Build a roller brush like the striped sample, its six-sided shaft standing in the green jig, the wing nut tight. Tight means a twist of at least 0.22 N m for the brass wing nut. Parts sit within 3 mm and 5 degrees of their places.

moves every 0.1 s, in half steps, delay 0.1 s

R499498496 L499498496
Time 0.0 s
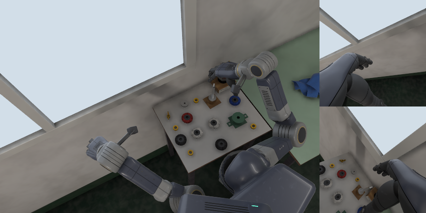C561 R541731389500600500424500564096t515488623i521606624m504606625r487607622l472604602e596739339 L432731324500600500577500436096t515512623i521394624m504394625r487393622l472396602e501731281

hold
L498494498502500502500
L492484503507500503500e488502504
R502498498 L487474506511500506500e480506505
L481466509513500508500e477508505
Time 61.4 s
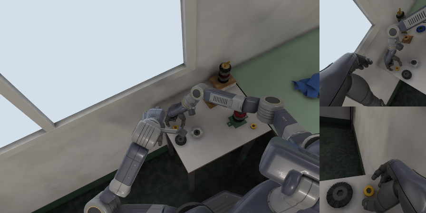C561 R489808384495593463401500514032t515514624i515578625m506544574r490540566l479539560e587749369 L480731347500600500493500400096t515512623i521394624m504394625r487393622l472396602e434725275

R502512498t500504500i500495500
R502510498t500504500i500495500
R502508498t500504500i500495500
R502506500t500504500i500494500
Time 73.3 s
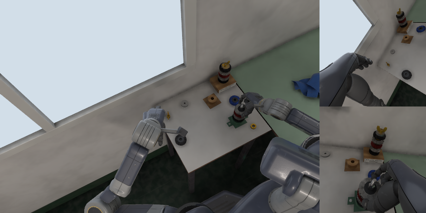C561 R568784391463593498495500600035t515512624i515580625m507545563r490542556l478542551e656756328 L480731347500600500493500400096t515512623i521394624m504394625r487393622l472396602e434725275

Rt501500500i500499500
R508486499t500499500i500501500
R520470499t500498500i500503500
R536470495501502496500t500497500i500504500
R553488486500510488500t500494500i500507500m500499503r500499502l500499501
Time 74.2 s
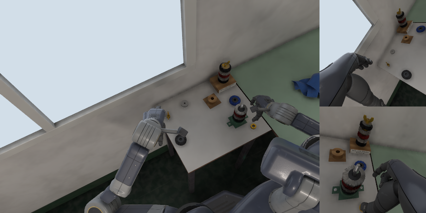C561 R581788385481598502510500600046t515505624i515588626m507544570r490540561l478539555e659754325 L480731347500600500493500400096t515512623i521394624m504394625r487393622l472396602e434725275

R515566478496520472500m500499504r500500502l500500502
R515562480496518474500t500501500r500500502
R512546484497514480500r500500502l501500502
R505520491r500500502
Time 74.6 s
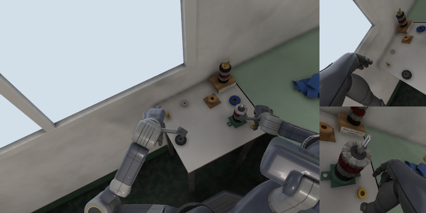C561 R585800381497600500522500597046t515505624i515588626m507543574r490540564l478539557e654759327 L480731347500600500493500400096t515512623i521394624m504394625r487393622l472396602e434725275

R502504498r500500502l500500502
R500500498500500500500
Rl500500501
hold
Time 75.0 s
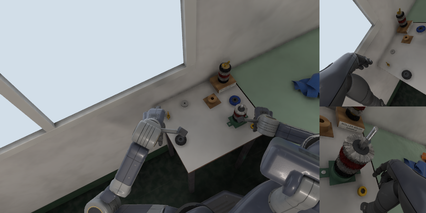C561 R585802381500600500524500597045t515505624i515588626m507543574r490540566l478539559e653760328 L480731347500600500493500400096t515512623i521394624m504394625r487393622l472396602e434725275

hold
R502508500t500504500i500497500
R502518500t500505500i500496500
R502522498t500505500i500496500
R500520498t500504500i500496500
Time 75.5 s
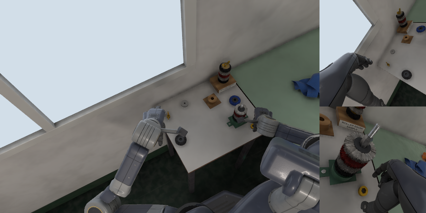C561 R585804381500600500524500597041t515508624i515585626m507543574r490540566l478539559e653760328 L480731347500600500493500400096t515512623i521394624m504394625r487393622l472396602e434725275

R500518498t500504500i500496500
R500516498i500495500
R502514498t500504500i500495500
R502512500i500495500
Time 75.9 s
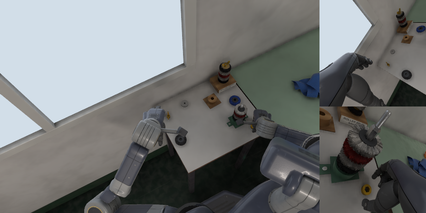C561 R585809381500600500524500597033t515513624i515579626m507543574r490540566l479539559e653761327 L480731347500600500493500400096t515512623i521394624m504394625r487393622l472396602e434725275

R500512500t500504500i500495500
R500510498t500504500i500495500
R500508498t500504500i500494500
Rt500504500i500494500
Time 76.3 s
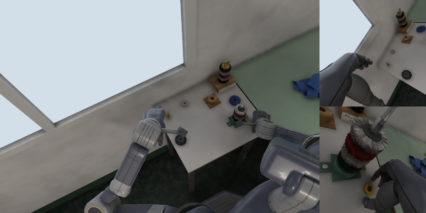C561 R585811381500600500524500597025t515518624i515573626m507543574r490540566l478539559e653761326 L480731347500600500493500400096t515512623i521394624m504394625r487393622l472396602e434725275

R502502498t500504500i500494500
R502500498t500504500i500494500
Rt500504500i500494500
Rt500504500i501494500
